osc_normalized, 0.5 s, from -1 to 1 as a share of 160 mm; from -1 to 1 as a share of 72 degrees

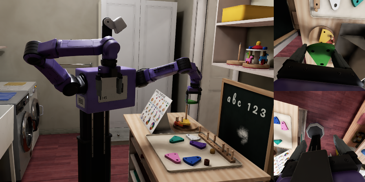R 386 -175 1259, 0 0 -100, 0 -100 0, 94. L 108 734 1039, -14 9 -99, -53 -85 0, 82. Base. Camera 1365 -740 1505, -79 58 -21, 59 81 3

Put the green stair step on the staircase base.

[0.000, 0.000, 0.000, 0.000, 0.000, 0.000, -1.00, 0.000, 0.000, -0.124, 0.000, 0.000, 0.000, -0.54, 0.000, 0.000, 0.000]
